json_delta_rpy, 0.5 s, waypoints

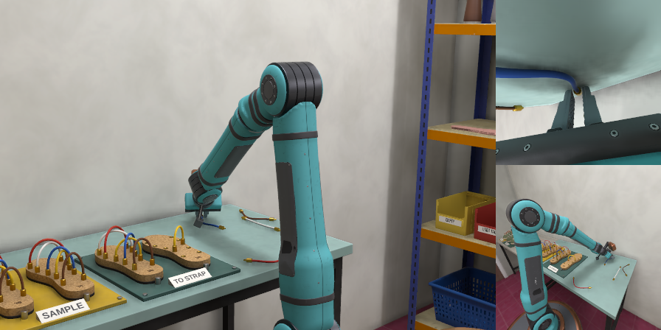R 745 -170 17, 68 -40 -61, 51 86 0, 14. Camera -980 1003 627, 77 -61 -21, -62 -79 1

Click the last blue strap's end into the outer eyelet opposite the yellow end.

{"arm": {"position": {"x": 0.0, "y": 0.3, "z": 13.8}, "rotation": {"roll": 0.0, "pitch": 0.1, "yaw": -0.5}, "grip": 0.00}}
